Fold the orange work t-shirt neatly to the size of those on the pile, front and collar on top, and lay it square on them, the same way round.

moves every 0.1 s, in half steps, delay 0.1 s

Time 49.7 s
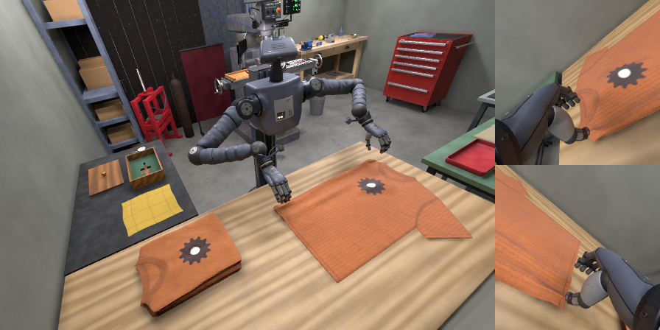C537 R524670421512597479548476415054t515512625i521582625m504581626r487582622l472584609e428645472 L653670493512597478452525584055t515488624i521418625m504418625r487418622l473416609e661624602

R511462482505500503500 L510464481505500503500e508498479
R510466481505500503500 L510464481505500503500e507504475
R513472478505500503500 L513472478505500503500
R514478474 L516478475504500502500
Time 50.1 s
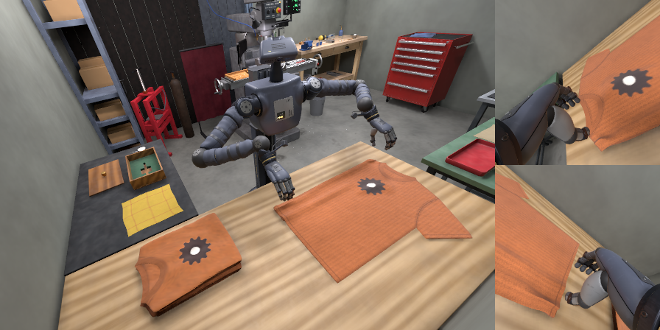C537 R526662416509598484548482414054t515512625i521582625m504581626r487582622l472584609e436645465 L656662489509598483452520585055t515488624i521418625m504418625r487418622l473416609e663625596

R516482473504500502500 L517480471504500502500
R514482471505500503500 L516482470504500502500
R514480471 L514482471504500502500
R516482473503500503500 L516482473504500502500
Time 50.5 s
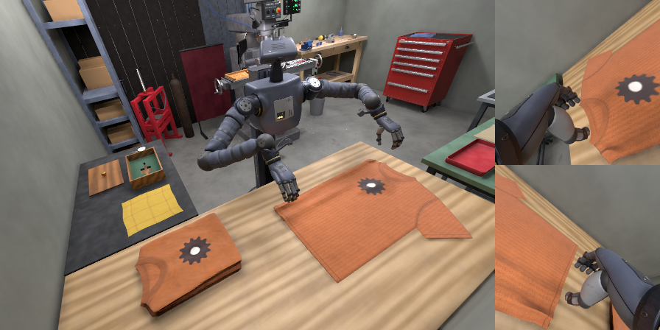C537 R529658410508599487549485414054t515512625i521582625m504581626r487582622l472584609e443646459 L659658482508599486452516586055t515488624i521418625m504418625r487418622l473416609e664628588

R516482473505500503500 L516482473504500502500
R517482471 L514482471504500502500
R517482471504500502500 L514482471505500503500
R514482474504500502500 L514482474
